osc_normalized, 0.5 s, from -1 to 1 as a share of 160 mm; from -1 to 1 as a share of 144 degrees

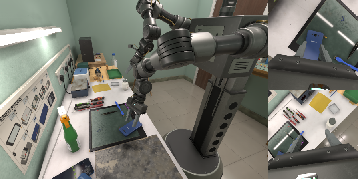R 541 -174 235, 52 -25 -82, -43 -90 0, 79. L 575 159 55, 34 22 -91, 54 -84 0, 45. Camera 636 651 521, -14 -87 -48, -99 16 0

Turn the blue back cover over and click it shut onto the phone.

[-0.001, 0.001, 0.000, 0.000, 0.000, 0.000, -0.44, -0.319, 0.067, 0.421, 0.000, 0.000, 0.000, -0.45]
